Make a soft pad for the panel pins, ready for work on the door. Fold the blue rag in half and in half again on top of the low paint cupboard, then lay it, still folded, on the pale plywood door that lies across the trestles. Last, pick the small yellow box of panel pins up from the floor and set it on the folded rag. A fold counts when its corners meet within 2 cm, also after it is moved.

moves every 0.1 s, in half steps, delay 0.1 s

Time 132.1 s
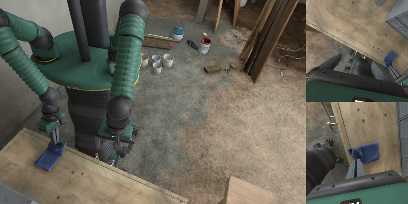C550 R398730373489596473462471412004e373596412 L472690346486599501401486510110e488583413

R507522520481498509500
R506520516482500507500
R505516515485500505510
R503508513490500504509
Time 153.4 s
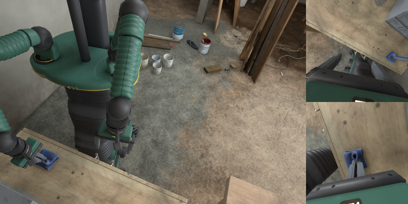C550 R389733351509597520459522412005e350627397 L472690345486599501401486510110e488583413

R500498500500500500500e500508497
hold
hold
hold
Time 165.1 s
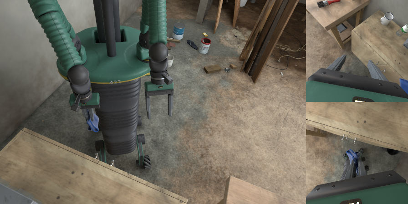C550 R446698387500600501401500486010e407578433 L523679383511588454403500477080e506572474

R501496504 B478541580
B477541580
B477541579
B478539577
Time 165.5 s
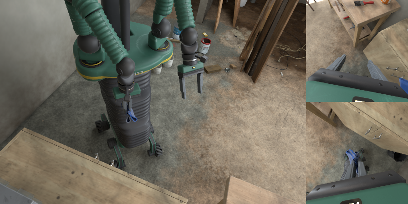C550 R487697402500600500408500462010e436578438 L562679417521588458411500454080e522572501

B480537573
B481535568
B483533563
B485530557
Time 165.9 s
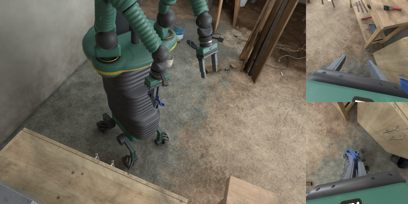C550 R518697424500600500418500443010e462578448 L589679455530588464423499436080e532572529

B487526550
B488522543
B491518535
B493514525
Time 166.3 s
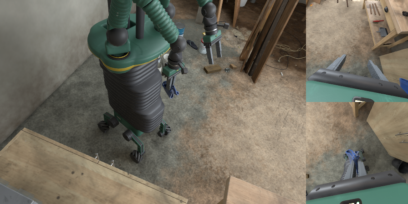C550 R536697442500600500427500431010e478578458 L602679484535588468434499425080e534572549

B496509516
B498504508
B501501503
B505500502
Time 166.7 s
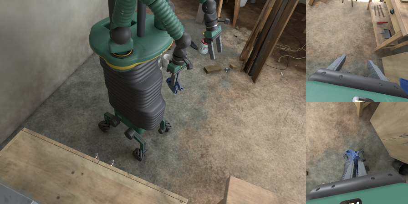C550 R541697448500600500431500428010e483578462 L604679492536588470437499422080e534572556

B510501505
B515503508
B519504511
B523505514
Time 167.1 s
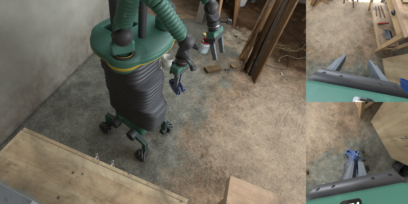C550 R546697445500600500432501427010e488578460 L609679491537588471438500421080e538572555

L503498503 B528505516
B532506518
B535507521
B539508524
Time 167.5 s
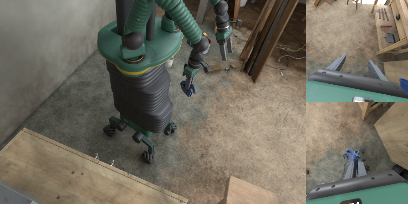C550 R563697443500600500436500423010e502578454 L623679492539588473443500418080e547572552

B543508526
B546509527
B550510529
B553511531
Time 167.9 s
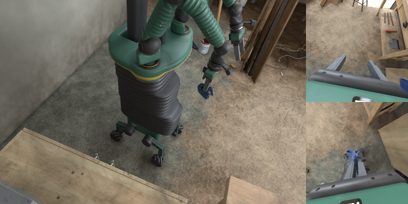C550 R587697440500600500442500418010e525578447 L643679494541588476449500414080e563572548

B556512533
B559512535
B561513537
B563514538
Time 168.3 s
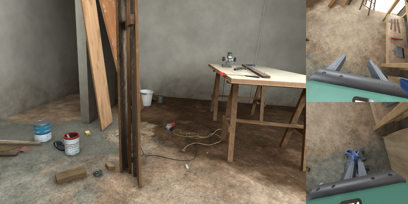C514 R306499243500600501471500404010e244380230 L342481311546588490479500402080e248374337

B565514539
B567514540
B569515541
B570515542
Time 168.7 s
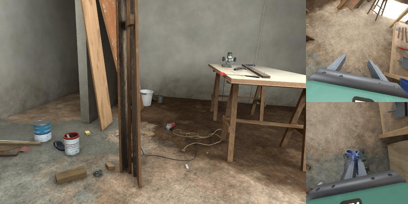C514 R341499255500600501483500402010e281380234 L369481327547588496491500400080e272374341

B571515542
B572515542
B573516543
B572516544
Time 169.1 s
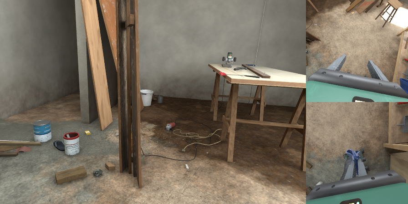C514 R378500272500600501496501400010e320380244 L396481347547588502504500400080e298374349

B572516543
B572516543
B572516543
B571515542
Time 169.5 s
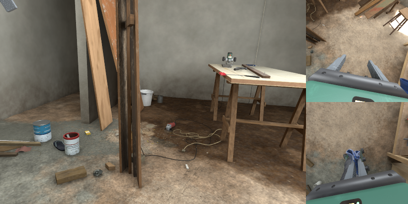C514 R413500295500600500509500400010e359380259 L420481372546588508518500402080e323374360

B569515541
B568514540
B566514540
B565514539
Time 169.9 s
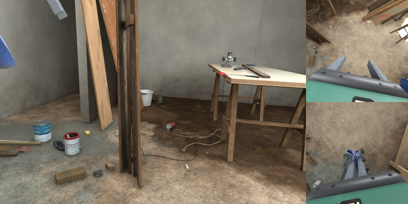C514 R439500317500600500520500402010e394380278 L438481394545588513528500404080e345374373

B562514537
B560512535
B557512534
B555511533
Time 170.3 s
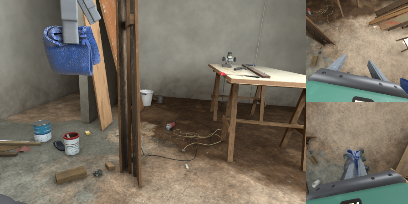C514 R466500346500600500532500405010e423380299 L456481423543588519540500409080e364374388

B552511531
B548510529
B544509526
B541508524
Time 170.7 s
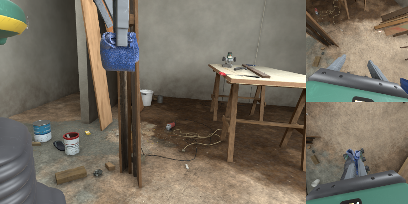C514 R483500369499600500541500409010e446380319 L466481445541588523549500413080e378374402

B538507522
B534507520
B529506518
B525505515
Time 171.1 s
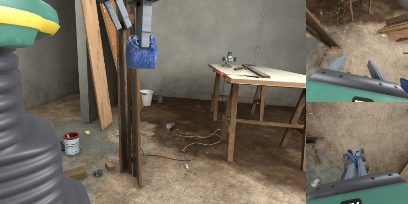C514 R494500387500600500547500412010e461380335 L472481461539588525555500416080e387374413

B521504512
B517503510
B512502508
B508501505
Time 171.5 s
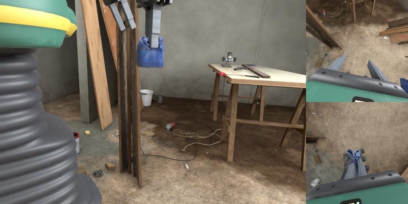C514 R499500397500600500550500414010e469380345 L474481470538588527558500418080e392374419

hold
B503499502
B507498505
B514495509
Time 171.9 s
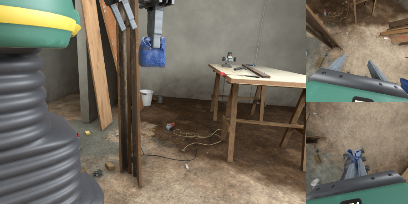C514 R500499399500600500551500414010e471380347 L474481471538588527558500419080e394374421

B520493513
B526491518
B532489522
B537486525
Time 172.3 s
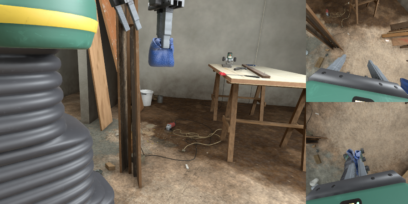C514 R509499406500600500555500416010e480380352 L479481478537588529562500422080e400374423

B542485528
B547484532
B551483535
B555481537
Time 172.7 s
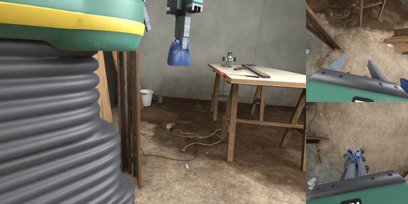C514 R525499421500600500562500422010e500380365 L489481490534588532569500428080e414374429

B559480539
B562479542
B564479543
B566478544
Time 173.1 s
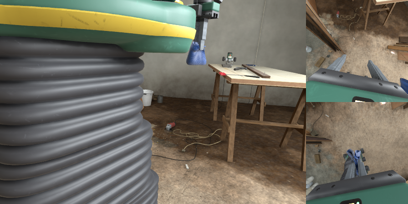C514 R544499445500600500572500430010e526380385 L500481508530588536577500437080e432374438

B567478545
B568478546
B568478546
B568477546
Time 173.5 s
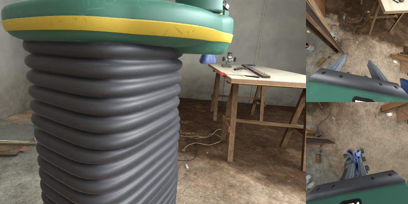C514 R562500474499600500581500441010e552380412 L509481531524588540585500448080e452374451

B566478545
B565479544
B563479542
B560480540
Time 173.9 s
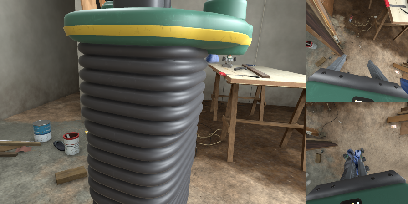C514 R575500505499600500588501453010e574380442 L516481554519588543592500460080e469374467

B556481538
B552482536
B548483533
B544485530
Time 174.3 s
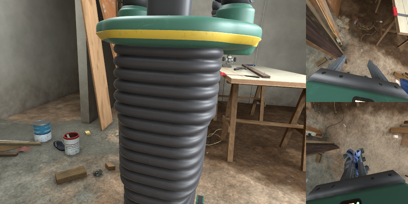C514 R583500532499600500593500463009e589380470 L518481574514588545596500471080e483374483

B539487526
B534488523
B528490519
B522492515
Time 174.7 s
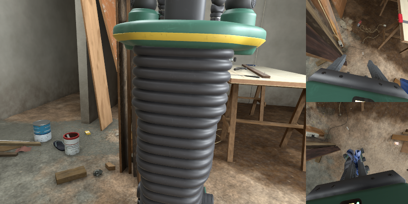C514 R586500551499600500596500470009e598380491 L518481588510588546598500479080e491374495

B516494511
B510496507
hold
hold
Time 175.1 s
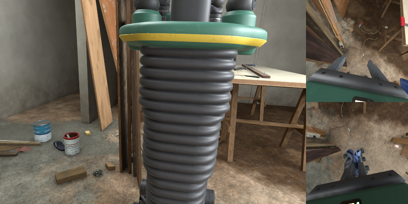C514 R587500558499600500596500473009e601380500 L518481592509588546598500482080e494374500

hold
B504499500
B516496501
B531493502
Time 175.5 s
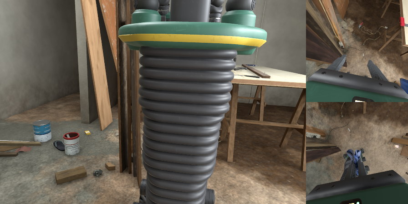C514 R587499558500600500596500473009e601380501 L518481593509588547598500482080e494374500

B543491503
B549490503
B548490502
B539492502
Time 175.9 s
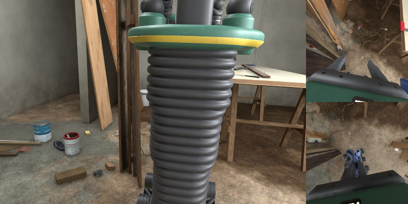C514 R593499575500600500597500474009e608380517 L523481609509588546598500482080e501374516

B525495501
B510499501
B505500500
B510500500
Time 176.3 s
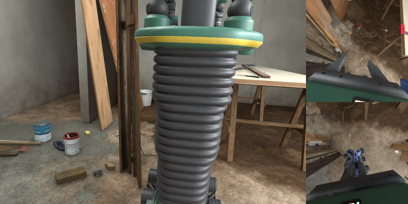C514 R598500587499600499597501474009e612380529 L529482621508589546599500483080e505374527

B519500500
B527500500
B535500499
B542500499
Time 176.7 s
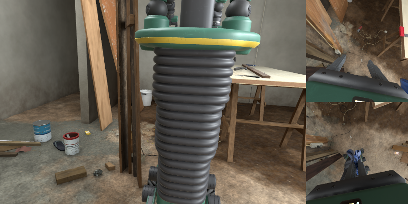C514 R599499595500600500597500474009e613380536 L529481629508588546598500483080e506374535

B548500500
B553500500
B557500500
B561500499
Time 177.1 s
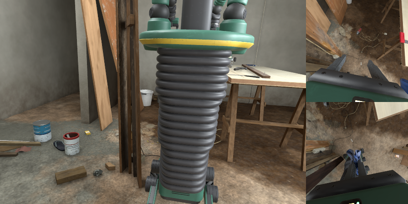C514 R603499617500600500597500474009e617380557 L533481650508588546598500483080e510374556

B565500499
B568500499
B570500500
B570500500
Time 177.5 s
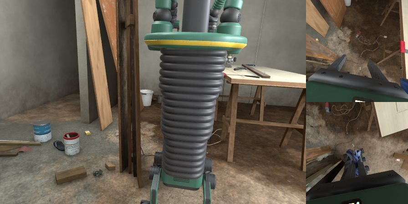C514 R608499646500600500597500474009e622380585 L539481680508588546598500482080e515374584

B570500499
B569500499
B568500500
B565500500
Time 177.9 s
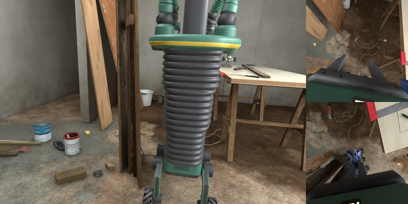C514 R614500676500600500596500474009e628380615 L544481710508588546598500482080e521374614

B562500499
B558500499
B553500500
B547500500
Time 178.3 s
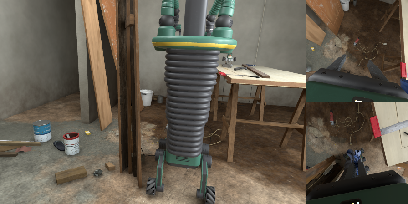C514 R618500700500600500596500474009e633380642 L549481734509588546598500482080e526374641

B541500499
B535500499
B528500500
B521500500
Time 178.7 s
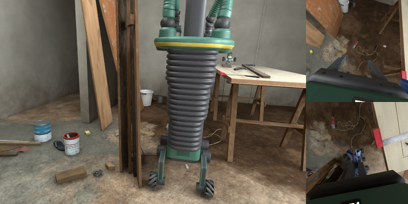C514 R622500718500600500596500473009e636380660 L553481753509588546598500482080e529374660

B513500500
B506500500
B509502500
B521505500
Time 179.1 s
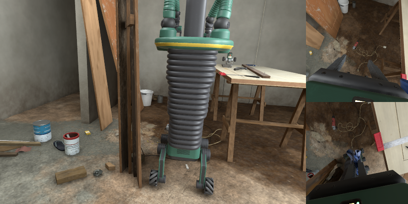C514 R623500725500600500596500473009e637380667 L554481759509588546598500482080e530374666

B536509499
B544511499
B545512499
B538510499
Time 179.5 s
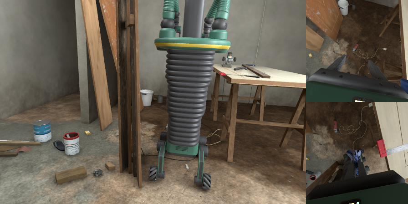C514 R623499737499600501596501473009e637380681 L554481772508588547598500482080e529374681

B524506500
B510501500
B509500500
B519501500
